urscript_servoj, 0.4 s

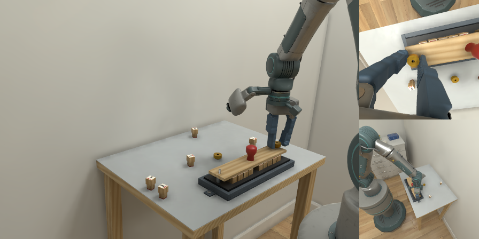R joints 38 25 116 0 39 -4, 401 -292 66, 0 1 -100, 57 82 0, 27. Torso joints 109. Camera -35 643 494, 63 -70 -34, -74 -67 2
servoj([0.6714, 0.4422, 2.0331, 0.0077, 0.6733, -0.0652])
rq_move(180)
set_torso([0.109])

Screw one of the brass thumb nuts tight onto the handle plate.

servoj([0.6839, 0.4605, 2.0015, 0.0082, 0.6803, 0.8479])
rq_move(255)
